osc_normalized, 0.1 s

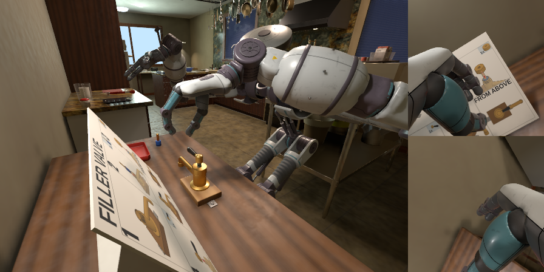R 752 -230 333, 62 69 -36, 54 -72 -44, 119, tips 21 -14 152, 30 130 154, 6 130 155. L 732 312 203, 35 -7 -93, -94 -1 -35, 34, tips 21 -31 153, 33 -85 154, 9 -85 154. Camera 886 757 375, -41 -82 -39, -89 45 -1

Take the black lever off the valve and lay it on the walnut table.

[0.000, 0.001, 0.000, 0.000, 0.000, 0.000, -1.00, 0.000, 0.000, 0.000, 0.000, 0.000, 0.000, 0.000, 0.000, 0.000, -0.041, 0.029, -0.033, 0.002, 0.079, 0.040, 0.44, 0.000, 0.000, 0.000, 0.000, 0.000, 0.000, 0.000, 0.000, 0.000]
